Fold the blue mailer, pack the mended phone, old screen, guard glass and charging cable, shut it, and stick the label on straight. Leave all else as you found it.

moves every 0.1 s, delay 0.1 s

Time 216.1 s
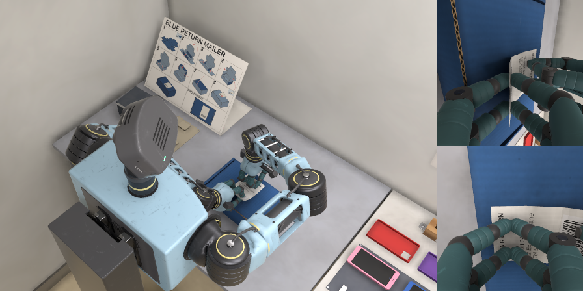C550 R527827489500600500431500427000t519496630i519506630m481506630r481495629e553746422 L513824474552564556544423547000t519507630i519494630m481495631r481506631e433785499

Rm500480489r500520489 Lt500497498i500504498m500506497r500493496
L500497500t500500499i500501500m500501500r500501500
L500495500t500502500i500498500m500498500r500502500
Ri500478488 L501493500t500504500i500496500m500495500r500504500
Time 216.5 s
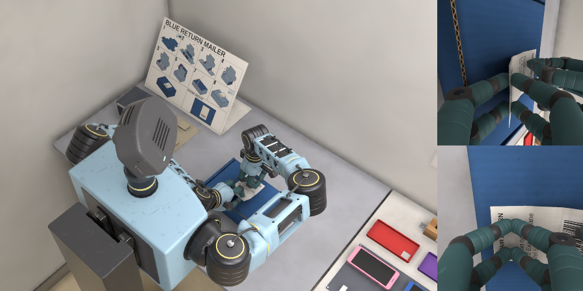C550 R527827489500600500431500427000t519496630i519506630m481506630r481496629e553746422 L513824474552564556544423547000t519508630i519493631m481494631r481508631e433785499

Rt500514493 Lt500511501i500488500m500487500r500511500
L501496500t500514501i500485500m500482500r500513500
Lt500510500i500488500m500482499
L499498499t500505500m500486498
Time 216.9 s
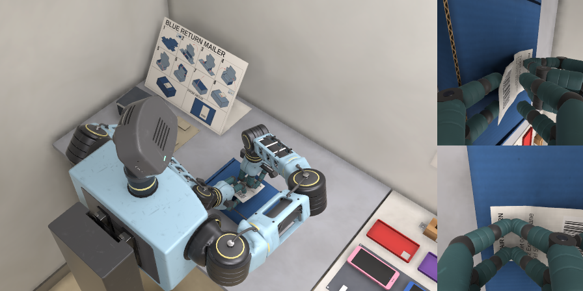C550 R527827489500600500431500427000t519496630i519506630m481506630r481496629e553746422 L514823475552564557544423547024t519521631i519480631m481479631r481519631e433785499

L495498495
L490498489
L485498484
Ri500477488 L482498483499501501500m500497500
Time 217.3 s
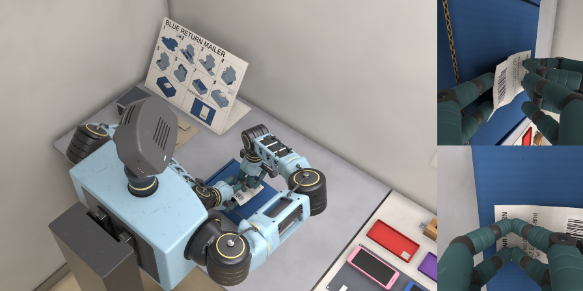C550 R526827489500600500432500427000t519497630i519507630m481506630r481496629e553746422 L512822473552564557543423547028t519522631i519478631m481473630r481522631e433786499

L476494493497501503500m500498500
L466487510494501506500m500499501
L459481527492501508500m500501501
Rt500514493 L456480542490500509500m500505501
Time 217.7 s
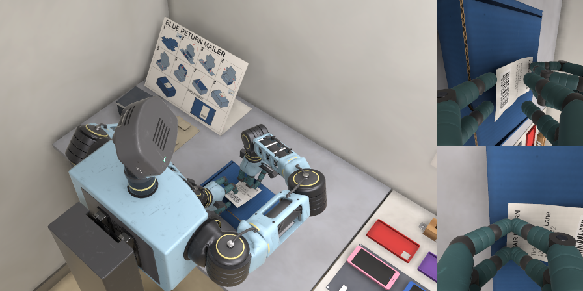C550 R526827489500600500431500427000t519496630i519506630m481506630r481496630e553746422 L502819474550569553547427550028t519522631i519478631m481473631r481522631e425783503

L458481549490500509500
L461483554490499509500m500504500
L464485556491499509500
L466486558491499509500
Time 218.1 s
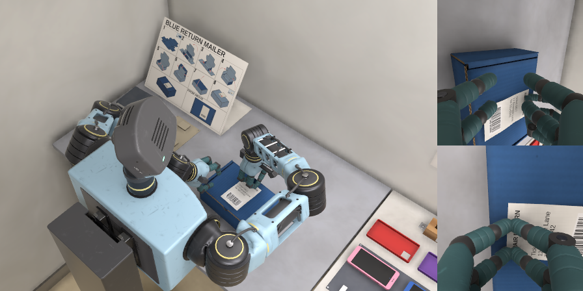C550 R526827489500600500431500427000t519496630i519506630m481506630r481496630e553746422 L489814491542579545554438557028t519522631i519478631m481477631r481522631e405771511

Rt500508497i500486494m500488495r500511495 L467487558491500509500
Rt500502500i500496499m500498500r500502500 L467486558490500509500
Rt500501499m500498499r500501499 L473488548492500508500
Rt500501499i500496499 L483492531
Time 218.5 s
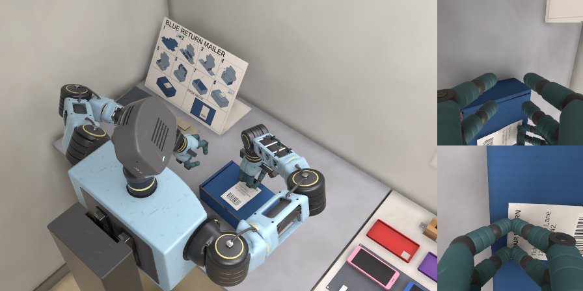C550 R527827489500600500431500427000t519496631i519507631m481507630r481495630e553746422 L478810509534587536560451563028t519522631i519478631m481478631r481522631e388756512

Rt500507497i500488495m500490495r500510495
Rt500513493i500480489m500482490r500518490
Rt500515493i500478488m500480489r500520489
Rt500514493r500520489
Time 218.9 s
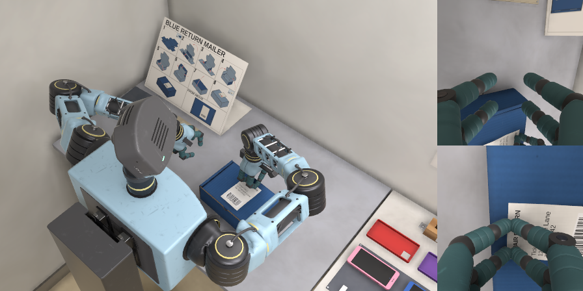C550 R526827489500600500431500427000t519496630i519507630m481506630r481495630e553746422 L476810512532588535561453564028t519522631i519478631m481478631r481522631e385754511

Rt500511495i500483492m500486493r500515493
Rt500507498i500489496m500492497r500508497
Ri500491498m500494498r500507498 L501500499
Rt500506498i500490497m500492497r500508497 L502500499
Rt500507497i500488495m500490496r500510496
Rt500508496i500487494m500489495r500511495
Rt500509496i500485493m500487494r500512494
Rt500510495i500484492m500486493r500513493
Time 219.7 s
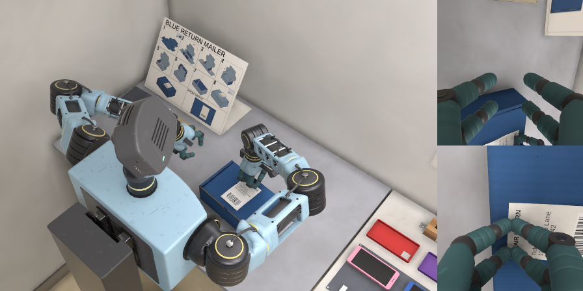C550 R526827489501600500431500427000t519496631i519507631m481506630r481495630e553746422 L477810512532588535561453564028t519522631i519478631m481478631r481522631e386754511

Ri500483492m500485493r500514493
R500504499t500511494i500482491m500484492r500516492
R499503497t500512494i500481490m500483491r500517491
R498502496t500513493i500480489m500482490r500518490
R496501492500501500500t500515493i500479489m500481490r500519489
R495501488t500515492i500478488m500480489r500520488
R492501482i500477488
